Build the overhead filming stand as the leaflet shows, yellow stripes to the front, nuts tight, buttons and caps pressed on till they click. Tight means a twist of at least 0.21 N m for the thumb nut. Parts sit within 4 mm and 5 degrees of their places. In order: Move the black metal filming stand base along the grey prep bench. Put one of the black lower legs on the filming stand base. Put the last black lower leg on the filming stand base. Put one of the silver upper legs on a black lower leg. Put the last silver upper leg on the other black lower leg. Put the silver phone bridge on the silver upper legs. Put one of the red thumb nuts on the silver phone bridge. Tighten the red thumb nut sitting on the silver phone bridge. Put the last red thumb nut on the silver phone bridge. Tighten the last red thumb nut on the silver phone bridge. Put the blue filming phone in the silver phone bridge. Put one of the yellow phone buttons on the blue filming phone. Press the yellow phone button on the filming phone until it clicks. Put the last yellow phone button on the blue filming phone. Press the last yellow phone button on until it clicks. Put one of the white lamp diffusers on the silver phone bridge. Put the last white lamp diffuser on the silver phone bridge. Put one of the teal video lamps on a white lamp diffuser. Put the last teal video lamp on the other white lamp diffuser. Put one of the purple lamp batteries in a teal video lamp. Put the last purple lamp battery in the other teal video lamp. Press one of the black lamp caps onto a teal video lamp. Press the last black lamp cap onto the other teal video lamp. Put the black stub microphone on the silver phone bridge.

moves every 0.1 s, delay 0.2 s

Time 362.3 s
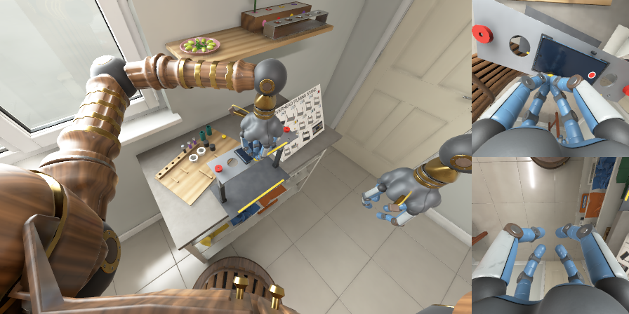C552 R621638306500600500518500598038t500471679i528500679m500529678r472500679e673575216 L521621349500600500479500598003t500511679i512500680m501489680r489500680e418558364

L495488505m502507496r506499496
L490490510t500496497
L483494521i493500496m502506496
L476499532500499500500e475500493
L472503537500498500500t500496498
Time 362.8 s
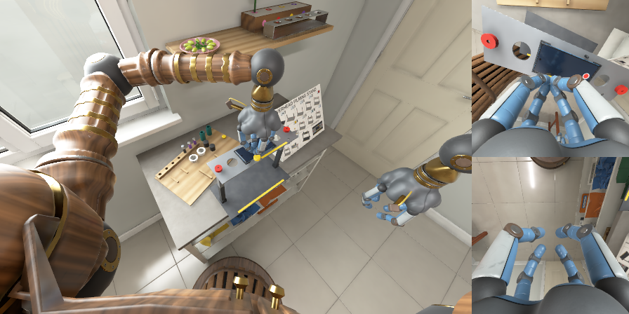C552 R621638306500600500518500598038t500471679i528500679m500529678r472500679e673575216 L518616353500600500479500598003t500511679i512501680m501489680r489500680e416556363

L471506538
L473511536501498500500i494501497m501506497
L475516534501498500500
L477522532501498500500e485510494
L479527529501498500500
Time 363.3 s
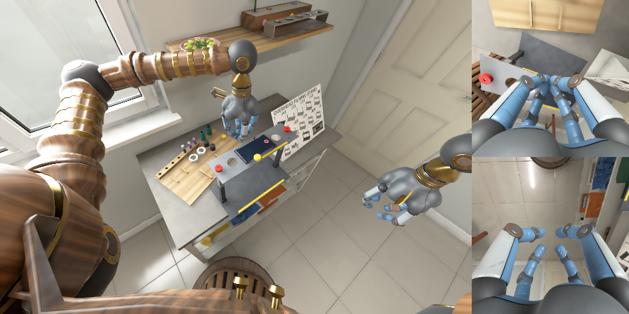C552 R622637306500600500518500598038t500471679i528500679m500529678r472500679e673575215 L503621375500600499476501597004t500511679i512501680m501489680r489500680e401561358

L481531526501497500500
L483536523501497500500t500497498i495500497m501505497r505499497
L487540520501497500500t500504499i502500498m501498498r498499499
L490542517501497500500t500514500i513500500m501486500r486499500e499521498
L494543515501498500500t500518500i519500500m501480500r479499500e502520499
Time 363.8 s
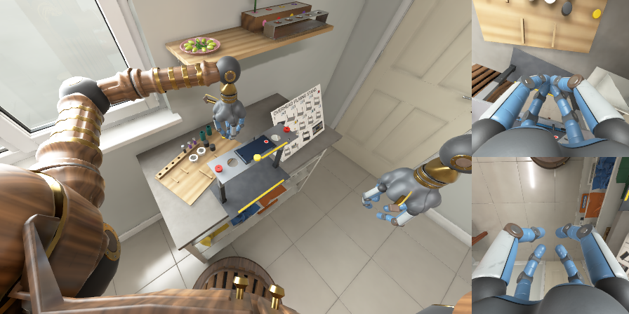C552 R622638306500600500518500598038t500471679i528500679m500529678r472500679e673575215 L494637389500600499471501596004t500512679i512501680m501488680r489499680e396568355

L495542516502498500500t500516500m500482500e505520500
L495539520501497500500t500508500i510500500m499490500r489500500
L494535526501497500500t500502500m499497500r497501500
L493531532501498500500i501500500
L492527536501498500500t500499500
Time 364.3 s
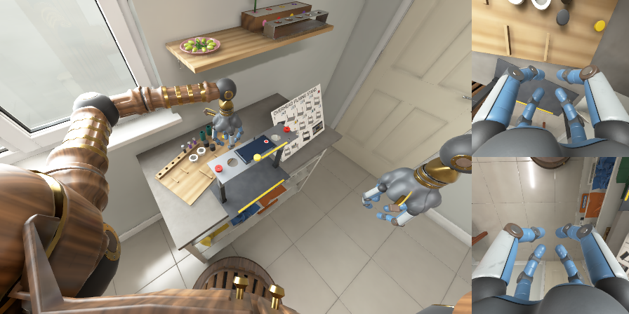C552 R622638306500600500518500598038t500471679i528500679m500529678r472500679e673575215 L491661401499600499466501594043t500531679i531501679m501469679r469499679e398581355

L491524540502497500500i499500500m499501500r501500500e517510505
L490523542t500499500r501500500e519508506
L490521544501499499500e523508507
L490520545501498499500t500499500i499499500m500501500r501501500e526509507
L490519544e530508508
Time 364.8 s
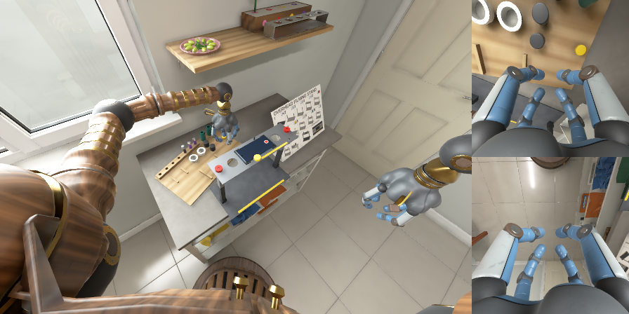C552 R622638306500600500518500598038t500471679i528500679m500529678r472500679e673575215 L486674421499600499463500593041t500530679i530501679m500470679r470499679e405586357

L492519540
L494515527
L497511513
L499507505
L499504501
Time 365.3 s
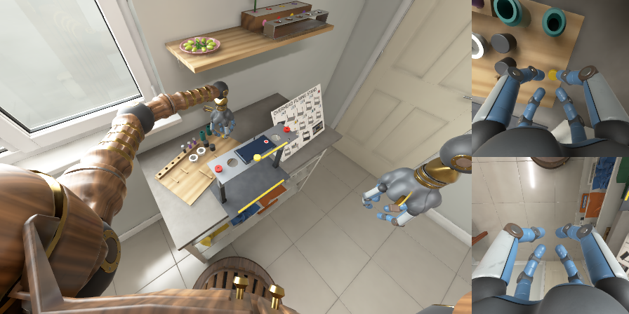C552 R621638305500600500518500598038t500471679i528500679m500529678r472500679e673575215 L482684441500600499462501592040t500529679i529500679m500470679r470500679e419591360

L499502499
hold
hold
hold
hold
hold
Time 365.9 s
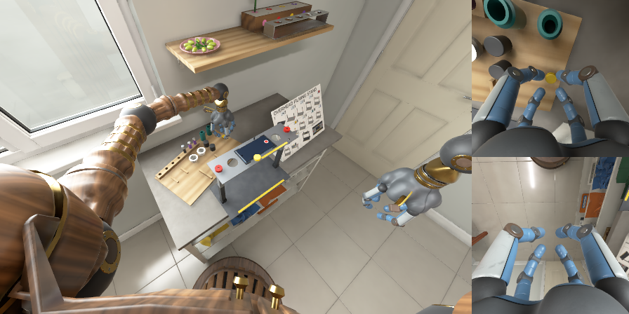C552 R621638306500600500518500598038t500471679i528500679m500529678r472500679e673575215 L482686442500600500462500592040t500529679i529500679m500470679r470500679e420592360

hold
L500499499
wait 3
L498503499
L498508500
L499511500
L499511500
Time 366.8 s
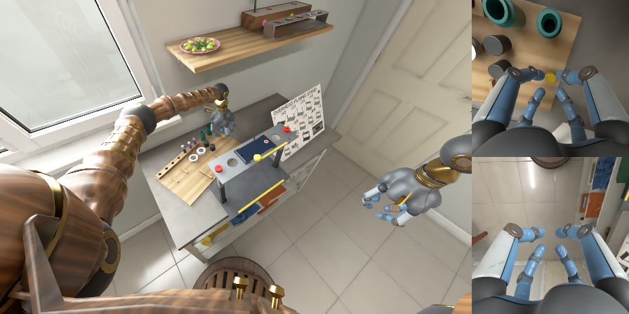C552 R621638306500600500518500598038t500471679i528500679m500529678r472500679e673575215 L482687442500600500462500592040t500529679i529500679m500470679r470500679e421593360

L499509499
L499506498
L499503499
hold
hold
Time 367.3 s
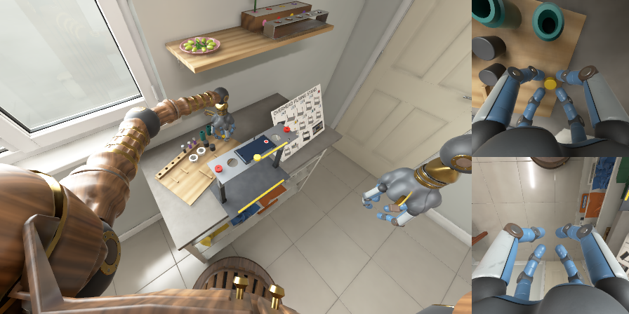C552 R621638306500600500518500598038t500471679i528500679m500529678r472500679e673575215 L482693442500600500462500592040t500529679i529500679m500470679r470500679e422596359

Lt500498500i497500500m500502500r503500500
Lt500492500i492500500m500508500r509500500
Lt500496500i498500499m500503500r503500499
Lt500493496i488500494m500512494r512500494
Lt500499500i498500500m500502500r503500500
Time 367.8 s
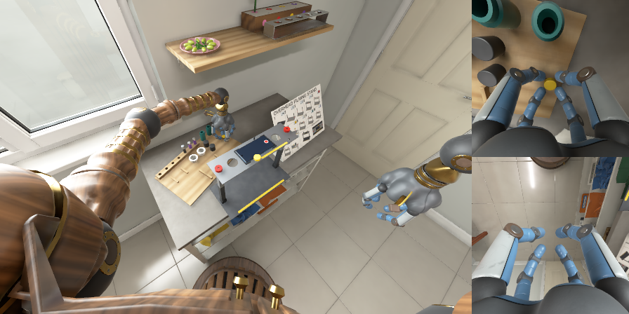C552 R621638306500600500518500598038t500471679i528500679m500529678r472500679e673575215 L482693442500600500462500592031t500525679i525500679m500474679r475500679e423596359

Lt500498501i498500501m500502501
Lt500495498i492500496m500507497r508500496
Lt500484490i476500485m500524485r524500484
Lt500476483i465500474m500535474r535500473
L499496498t500478485m500533476r533500476
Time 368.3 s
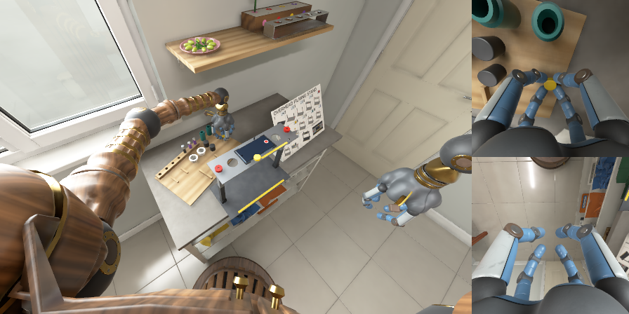C552 R621638306500600500518500598038t500471679i528500679m500529678r472500679e673575215 L482693442500600500462500592021t500520677i521500677m500480677r480500677e423596360

L499492498m499532477
L499488499
L499486499
L499485499e501490503
L498486500
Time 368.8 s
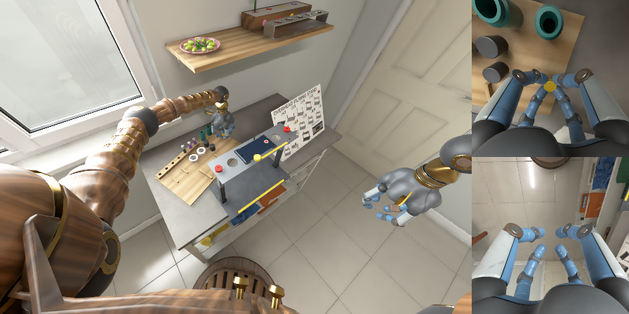C552 R621638306500600500518500598038t500471679i528500679m500529678r472500679e673575215 L482689442500600500462500592019t500519676i520500676m501481675r482500675e421594360

L498490500
hold
hold
hold
L501496491
L503492483
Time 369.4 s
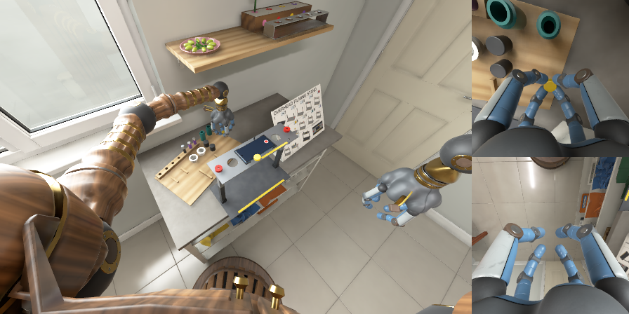C552 R621638306500600500518500598038t500471679i528500679m500529678r472500679e673575215 L482685442500600500462500592019t500519676i520500676m501481675r482500675e420591360

L504487474
L506483466
L508480459e478491495
L509478455i467499476r531501478
L510476455
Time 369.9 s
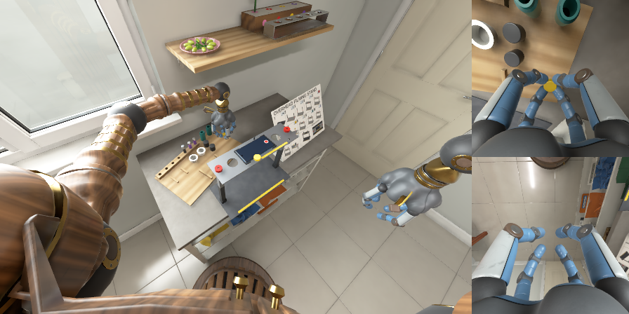C552 R621638305500600500518500598038t500471679i528500679m500529678r472500679e673575215 L485679430500600501462499592019t500519676i520500676m501481675r482500675e408588358

L510475456
L509473458e489488498
L509471461
L508468466
L508465471
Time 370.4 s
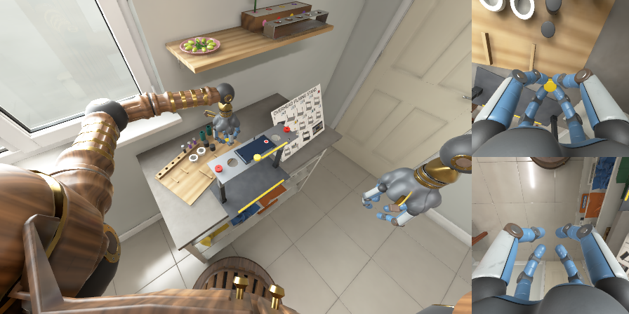C552 R622638306500600500518500598038t500471679i528500679m500529678r472500679e673575215 L491665406500600502462498592019t500519676i519500676m500481675r481500675e399582355

L507461477
L507458483e505479505
L509457487e508477506
L512456488e512478507
L517457486e515477508
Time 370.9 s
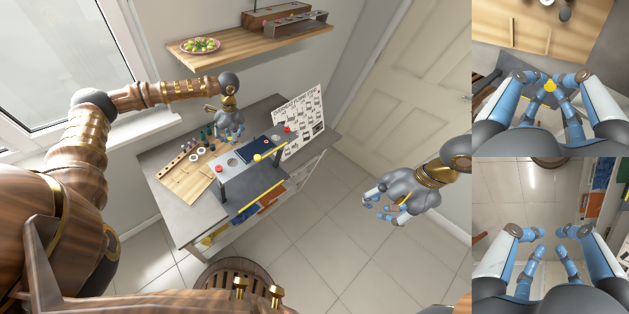C552 R622638306500600500518500598038t500471679i528500679m500529678r472500679e673575215 L495647394500600501462499592019t500519676i519500676m500481675r481500675e397575356

L521460484
L524463482
L527464480
L529466478e527482509
L530469478e528480508
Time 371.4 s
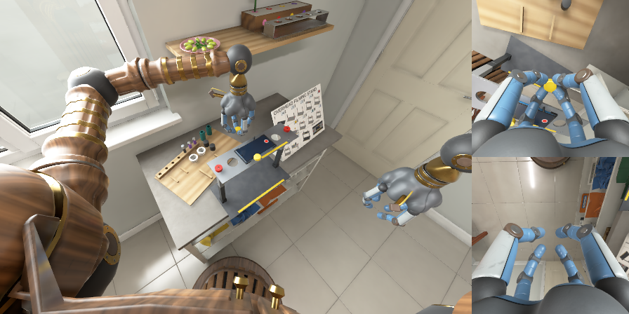C552 R622637306500600500519500598038t500471679i528500679m500529678r472500679e673575215 L505625386500600501462499592019t500519676i519500676m500481675r481500675e404562359

L523480482
L515492488
L507502493
L502509497
L500511498
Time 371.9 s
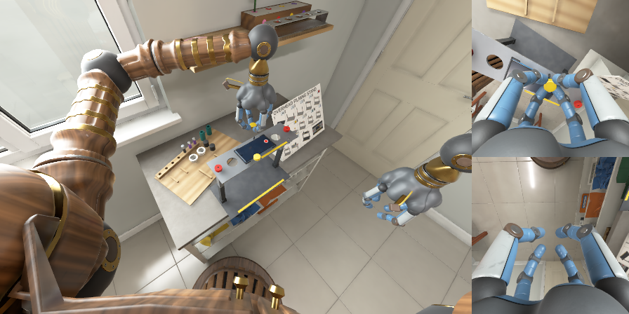C552 R621637306500600500519500598038t500471679i528500679m500529678r472500679e673575216 L519612377500600501462499592019t500519676i519500676m500481675r481500675e416555363

L499508499
L499504499
hold
hold
Lr530501479
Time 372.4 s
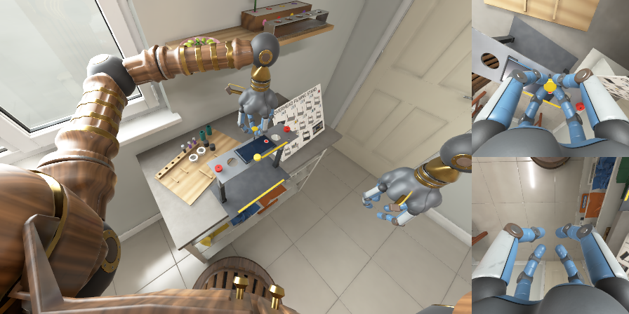C552 R621637306500600500518500598038t500471679i528500679m500529678r472500679e673575215 L520616376500600500462500592019t500519676i519500676m500481675r481500675e417557363

hold
hold
hold
L498500499
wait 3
L499500499
L499503498
L499505498
